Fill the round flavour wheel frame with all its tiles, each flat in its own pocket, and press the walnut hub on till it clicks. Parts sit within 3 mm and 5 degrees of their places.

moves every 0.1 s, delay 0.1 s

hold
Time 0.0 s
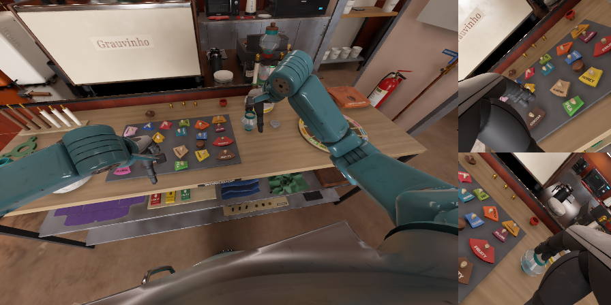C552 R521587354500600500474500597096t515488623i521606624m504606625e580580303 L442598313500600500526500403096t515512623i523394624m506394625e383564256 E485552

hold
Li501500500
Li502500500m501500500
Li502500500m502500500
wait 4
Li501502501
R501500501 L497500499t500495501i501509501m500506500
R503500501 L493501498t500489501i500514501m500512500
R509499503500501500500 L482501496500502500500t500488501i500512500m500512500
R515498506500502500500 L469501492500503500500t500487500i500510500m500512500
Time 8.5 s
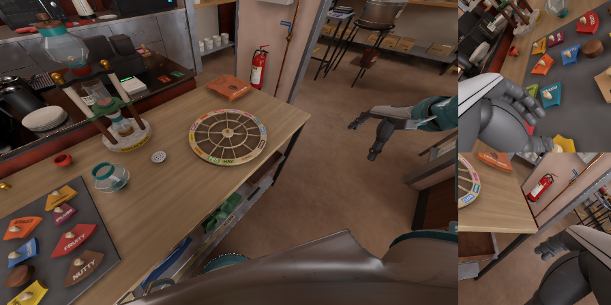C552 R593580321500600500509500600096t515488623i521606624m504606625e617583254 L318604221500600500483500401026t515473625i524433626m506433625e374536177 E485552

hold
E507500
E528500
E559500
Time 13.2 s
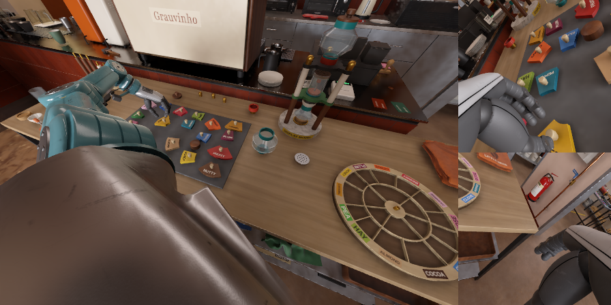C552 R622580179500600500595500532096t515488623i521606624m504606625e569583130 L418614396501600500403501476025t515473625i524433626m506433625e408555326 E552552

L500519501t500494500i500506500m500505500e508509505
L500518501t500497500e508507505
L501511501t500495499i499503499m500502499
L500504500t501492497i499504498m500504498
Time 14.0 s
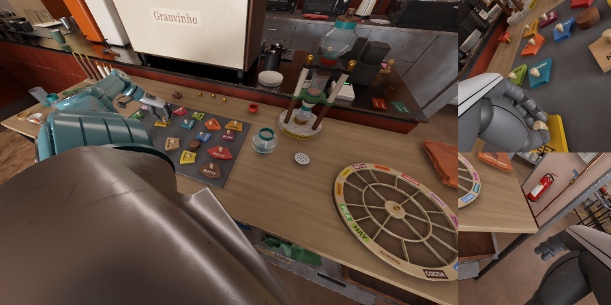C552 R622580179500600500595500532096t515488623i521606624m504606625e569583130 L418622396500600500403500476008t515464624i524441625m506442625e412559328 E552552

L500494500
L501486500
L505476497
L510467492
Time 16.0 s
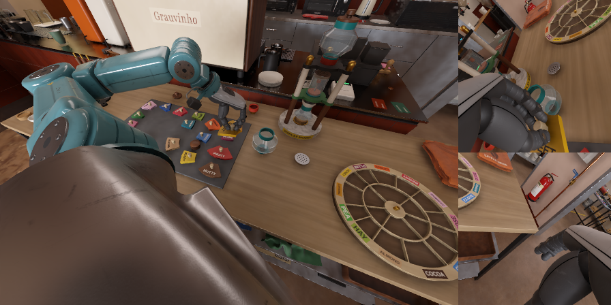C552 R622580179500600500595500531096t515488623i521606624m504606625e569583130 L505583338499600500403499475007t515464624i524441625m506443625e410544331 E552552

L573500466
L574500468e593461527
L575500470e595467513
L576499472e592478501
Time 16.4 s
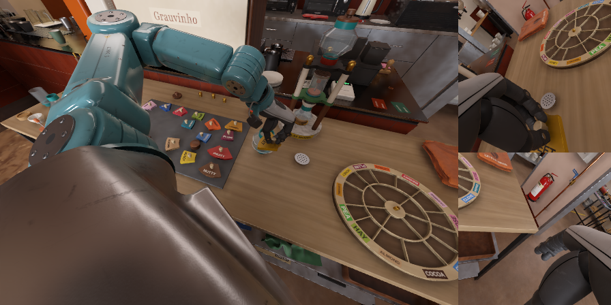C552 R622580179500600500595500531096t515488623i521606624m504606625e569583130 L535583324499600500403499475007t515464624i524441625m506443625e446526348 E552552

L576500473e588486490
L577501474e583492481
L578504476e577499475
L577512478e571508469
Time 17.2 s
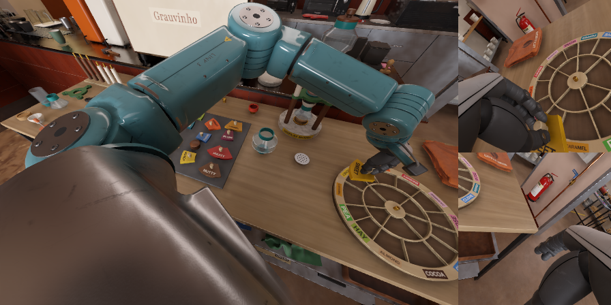C552 R622580179500600500595500531096t515488623i521606624m504606625e569583130 L599592302498600499403498475007t515464624i524441625m506443625e512527330 E552552

L551536490
L537535494e522543459
L524532497e514540467
L512526501e506527479
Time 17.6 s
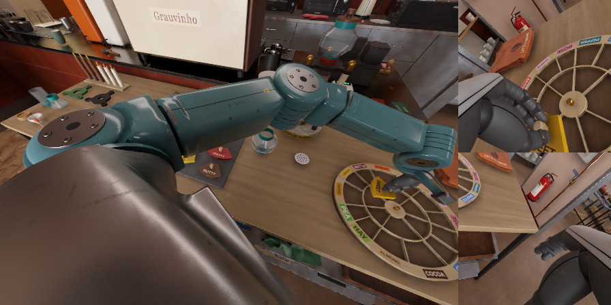C552 R622580179500600500595500531096t515488623i521606624m504606625e569583130 L620607297499600499403498475007t515464624i524441625m506443625e528543310 E552552

L505516502e502514489
Lt500496499i500501500
L501501501
hold
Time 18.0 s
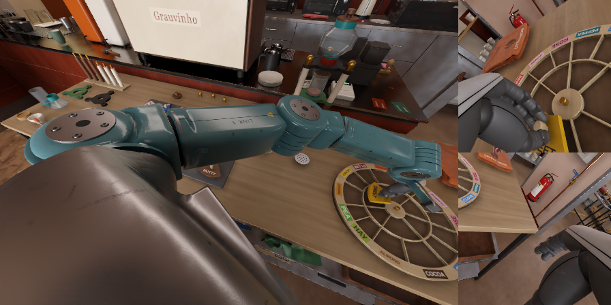C552 R622580179500600500595500532096t515488623i521606624m504606625e569583130 L623615297499600500403499475008t515464624i524441625m506443625e530551304 E552552

Lm500503499
L500501500
L499502498500501499500
L499505496500502499500
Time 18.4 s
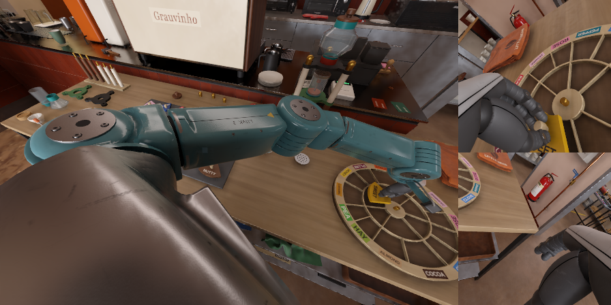C552 R622580179500600500595500532096t515488623i521606624m504606625e569583130 L624615297500600500403500475008t515465624i524441625m507443625e530551304 E552552

L500508498e499510497
L500509500e501511495
L500508500e500507496
L500506500
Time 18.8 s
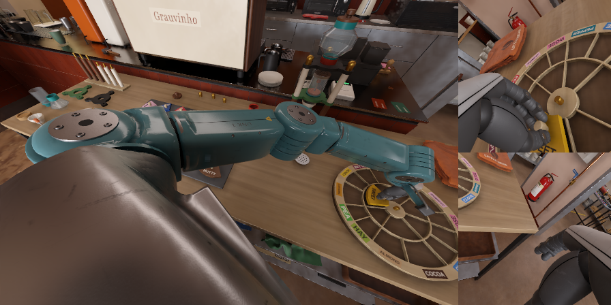C552 R622580179500600500595500532096t515488623i521606624m504606625e569583130 L623618296500600500403500477008t515465624i524441625m507443625e529555304 E552552

L500506500
L500506500
L500504500
L500502500
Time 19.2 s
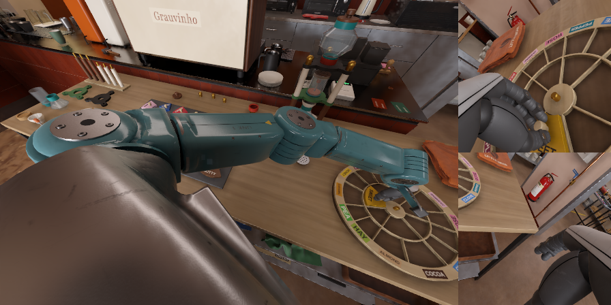C552 R622580179500600500595500532096t515488623i521606624m504606625e569583130 L623621296501600500403501477008t515465624i524441625m507443625e529556302 E552552

hold
hold
L500501500500500501500t500497500m500502499
Lt500499500i500501500m500501500
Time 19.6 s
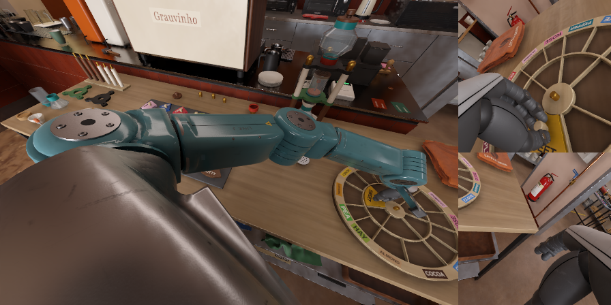C552 R622580179500600500595500532096t515488623i521606624m504606625e569583130 L623622296501600500403501477008t515465624i524441625m507443625e529557302 E552552

L500500500t500501500i500499500m500499500
Lt500501500i500498500m500498500
Lt500502500i500497500m500497500
Lt500503500i500497500m500497500
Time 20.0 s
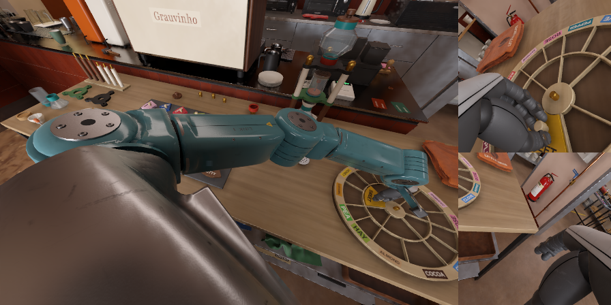C552 R622580179500600500595500532096t515488623i521606624m504606625e569583130 L623622296500600500403500477011t515466624i524440625m507441625e530557301 E552552

Lt500507500i500494500m500492500
hold
L500500500
hold
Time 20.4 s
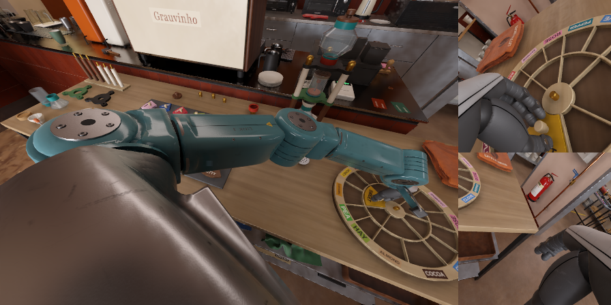C552 R622580179500600500595500532096t515488623i521606624m504606625e569583130 L623622296500600500403500477024t515472624i524434625m507434625e530557302 E552552

hold
L500499500
L500497500
L500495500
L499491500
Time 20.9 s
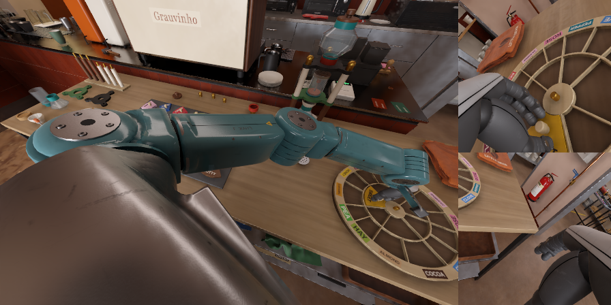C552 R622580179500600500595500532096t515488623i521606624m504606625e569583130 L623621296500600500403500477025t515473624i524433625m507433625e530556302 E552552

L497485500
L491481501500502500500
L479479503500505500500e482494538
L465481505500508500500
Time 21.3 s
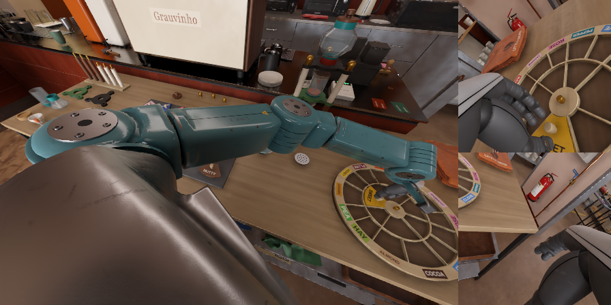C552 R622580179500600500595500532096t515488623i521606624m504606625e569583130 L621614297500600500402500479025t515473624i524433625m507433625e528553307 E552552

L450486508500511500500
L439492509499514501500
L431497510499516501500
L428500511499517501500
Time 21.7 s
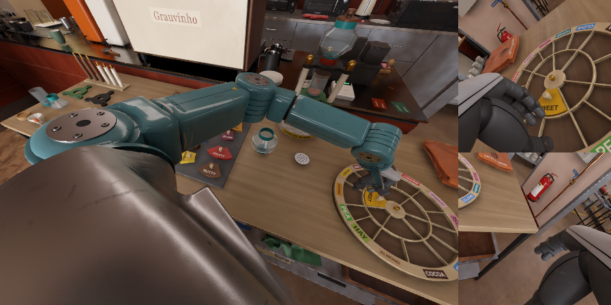C552 R622580179500600500595500532096t515488623i521606624m504606625e569583130 L599609300501600500400501496025t515473624i524433625m507433625e512551329 E552552

L426501511499517501500e437494538
L425501512500517501500e434491531
L426501513500518501500e432490524
L426501513499518502500e431490516
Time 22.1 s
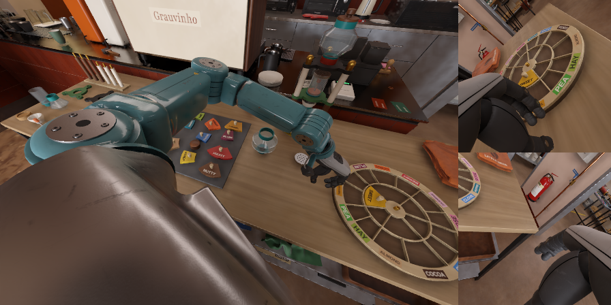C552 R622580179500600500595500532096t515488623i521606624m504606625e569583130 L567609305501600501402501520025t515473624i524433625m507433625e485550346 E552552

L426501514499517502500e428489509
L427501515500517501500e426487502
L427501516500517501500
L427501516499517501500
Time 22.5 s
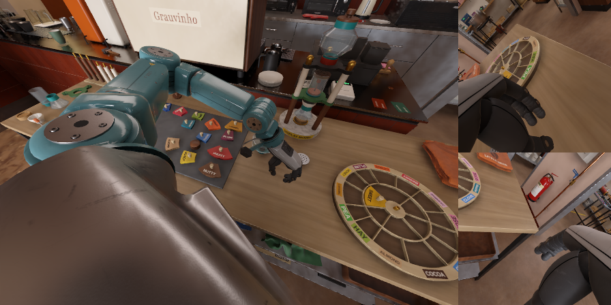C552 R622580179500600500595500532096t515488623i521606624m504606625e569583130 L536609311501600501410500544025t515473624i524433625m507433625e455545350 E552552

L427501517499518501500
L427501518500518501500
L428500518500517501500
L428500519500517501500
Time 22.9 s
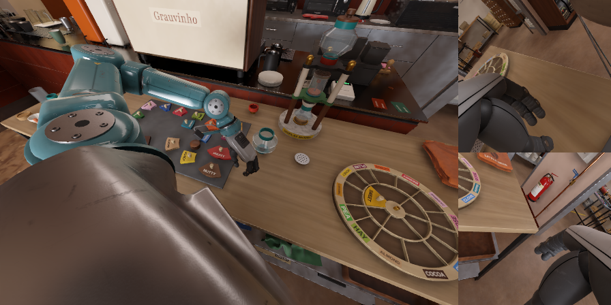C552 R622580179500600500595500532096t515488623i521606624m504606625e569583130 L506609318500600501424500565025t515473624i524433625m507433625e424541341 E552552

L428501520499517501500
L427501520499517501500e463493463
L428500521500518501500e469496465
L428500522500518501500
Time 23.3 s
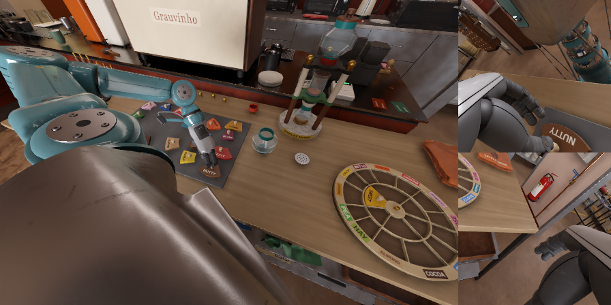C552 R622580179500600500595500532096t515488623i521606624m504606625e569583130 L475609326500600500442500582025t515473624i524433625m507433625e404537325 E552552

L428501522500517501500
L430502522500516501500
L437505521500515501500
L446509518500513501500
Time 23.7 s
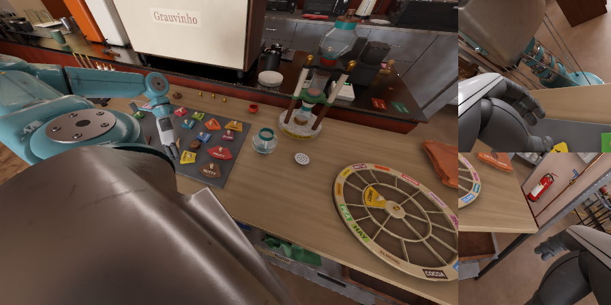C552 R622580179500600500595500532096t515488623i521606624m504606625e569583130 L446609335501600500463500593025t515473624i524433625m507433625e396535313 E552552

L461514513500509501500e500502500
L476515509500506501500e501504502
L488513505
L495509502
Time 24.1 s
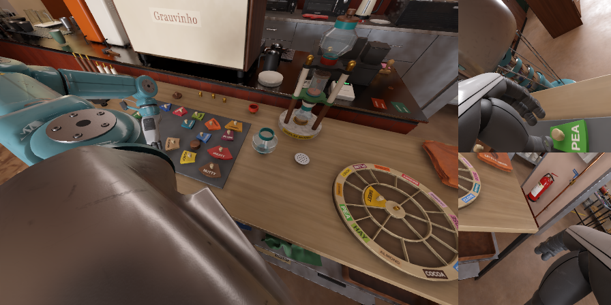C552 R622580179500600500595500532096t515488623i521606624m504606625e569583130 L432615339500600500475500597025t515473624i524433625m507433625e395535312 E552552

L499505501
hold
hold
L500501500t500499500
L499506500t500495500i500506500m500506500
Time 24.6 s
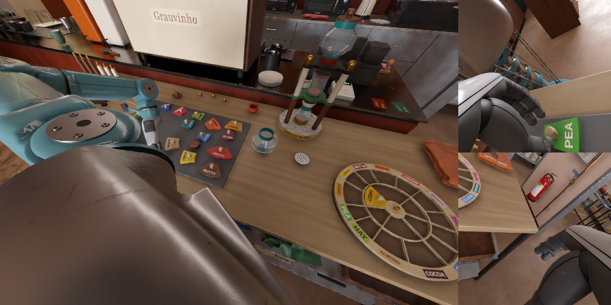C552 R622580179500600500595500532096t515488623i521606624m504606625e569583130 L431616340500600500475500597025t515473624i524433625m507433625e396535313 E552552

L498511500i500510500m500510500
L499513500t500495500i500505500m500505500
L500513500t500496500i499505500m500505500
L500508500t500496500
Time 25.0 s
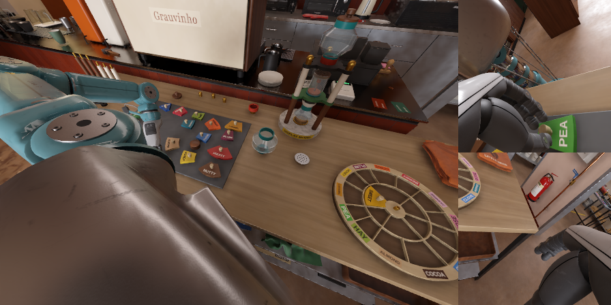C552 R622580179500600500595500532096t515488623i521606624m504606625e569583130 L431620339500600500475500597013t515469624i524441625m507440625e396536315 E552552

Lt500496500i500503500
Lt501497499i500501499m500501499
Lt501493497i499503498m499503498
hold
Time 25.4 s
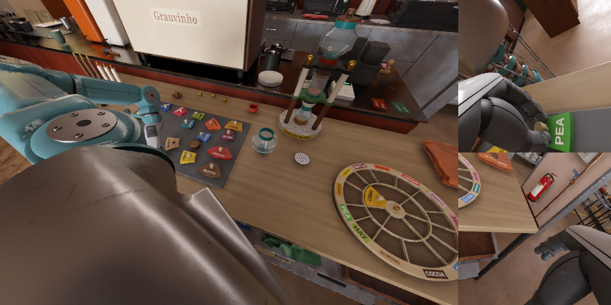C552 R622580179500600500595500532096t515488623i521606624m504606625e569583130 L431622340500600500475500597009t515466625i524442626m507442626e397536316 E552552

Lt500493498i499504499m500504499
hold
L500496500
L501490500
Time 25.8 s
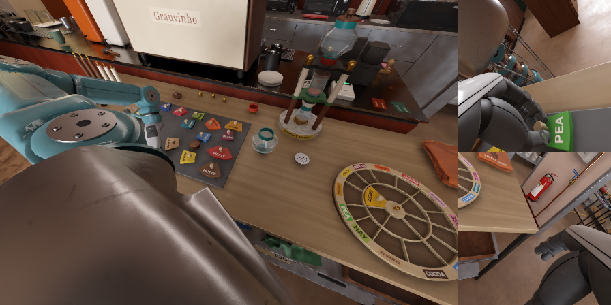C552 R622580179500600500595500532096t515488623i521606624m504606625e569583130 L431622340500600500475500597008t515465624i523442625m506443625e397536315 E552552

L505483499
L511478497
L524476492500499500500
L538477488500497500500
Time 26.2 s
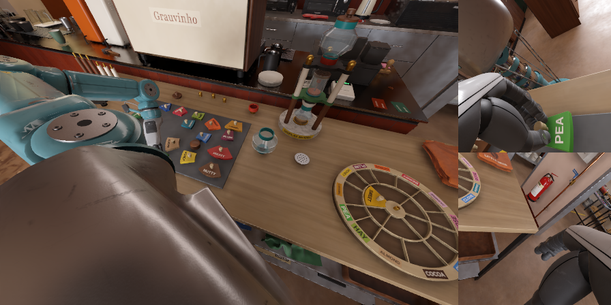C552 R622580179500600500595500531096t515488623i521606624m504606625e569583130 L433616339500600500475500597008t515465624i524443625m507443625e396535313 E552552

L553482484500496500500e506505510
L563488482500496500500
L568494480499496499500
L569498479499495499500
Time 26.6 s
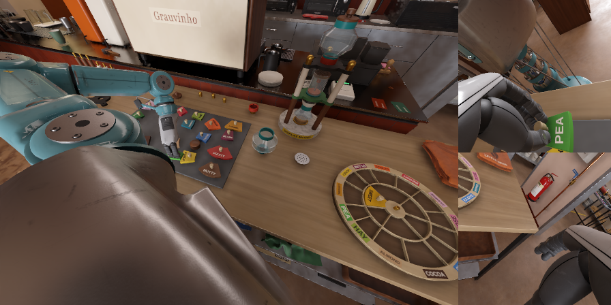C552 R622580179500600500595500531096t515488623i521606624m504606625e569583130 L454608333499600501471499596008t515465624i524443625m507443625e398536317 E552552

L570500479500495499500
L570500479500495499500
L571501478499495499500
L571501479500495499500
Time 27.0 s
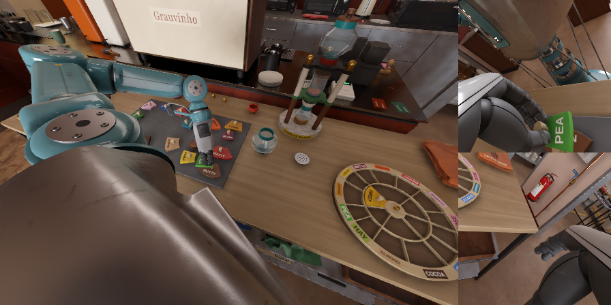C552 R622580179500600500595500531096t515488623i521606624m504606625e569583130 L483607324499600500464499593008t515465624i524443625m507443625e412539333 E552552

L570500479500495499500e561507532
L570500479500495499500
L571501480500495499500
L571501479500495499500
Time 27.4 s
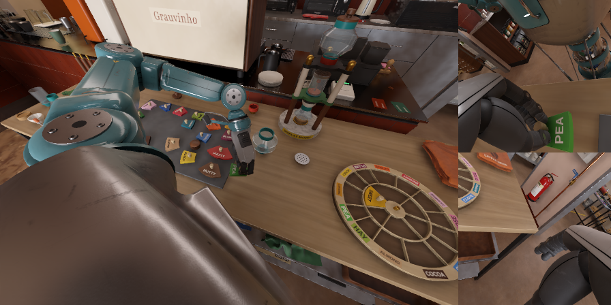C552 R622580179500600500595500531096t515488623i521606624m504606625e569583130 L513607315499600500458499591008t515465624i524443625m507443625e438542347 E552552

L571501479500496499500
L571501479500496499500e571503499
L571501479500495499500e568500493
L571500480500495499500e567501486
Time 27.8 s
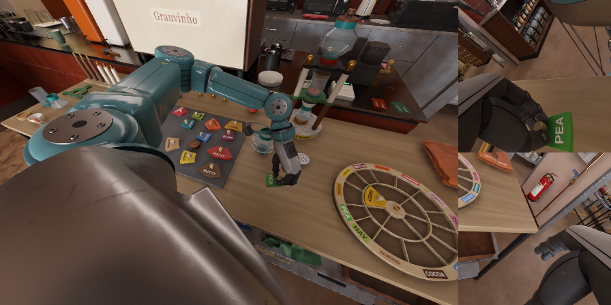C552 R622580179500600500595500531096t515488623i521606624m504606625e569583130 L542608306499600500452500588008t515465624i524443625m507443625e468545350 E552552

L571501480501495499500
L571501480501495499500
L571501479501495499500
L569503480501495499500e558505460
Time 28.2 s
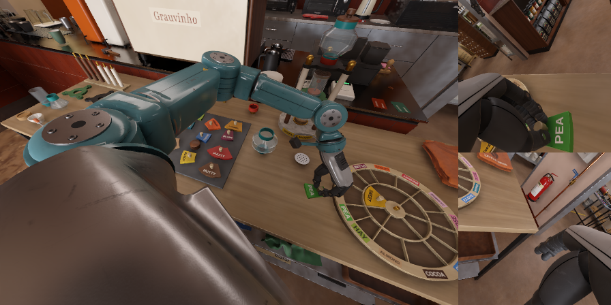C552 R622580179500600500595500531096t515488623i521606624m504606625e569583130 L572607297499600500446500584008t515465624i524443625m507443625e496546342 E552552

L563508482501496498500e552507456
L555513485501496498500e543511454
L539517490500497499500
L525519494
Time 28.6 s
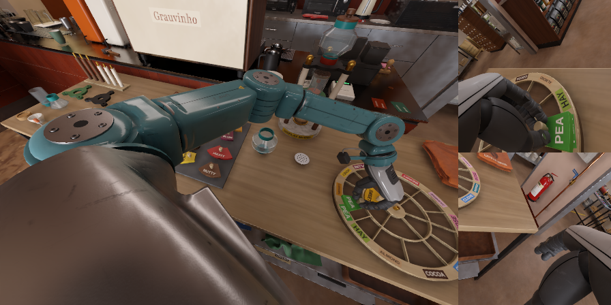C552 R622580179500600500595500531096t515488623i521606624m504606625e569583130 L598610289499600500441500581008t515465624i524443625m507443625e518549324 E552552

L513516498501499499500
L505511500
L501506501
hold
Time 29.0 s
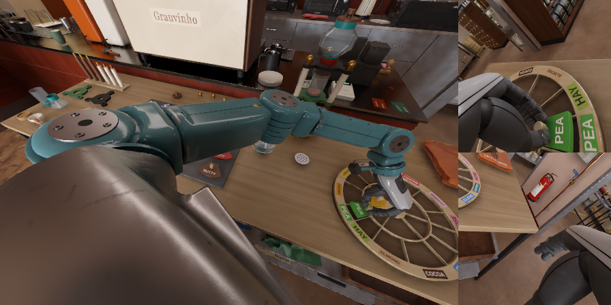C552 R622580179500600500595500532096t515488623i521606624m504606625e569583130 L605616287500600500440500580008t515465624i524443625m507443625e524554314 E552552

hold
hold
L500503500
L500506500500499500500
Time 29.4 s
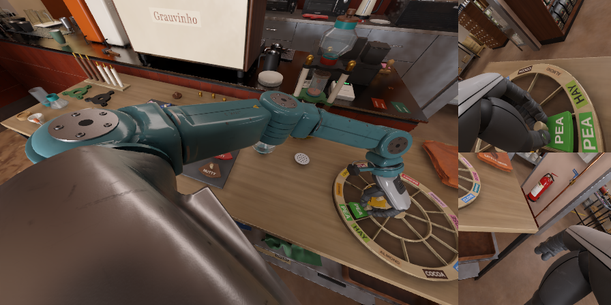C552 R622580179500600500595500532096t515488623i521606624m504606625e569583130 L605617287500600500440500580008t515465624i524443625m507443625e524554314 E552552

L500507499
L500507500
L500506500
L500505500
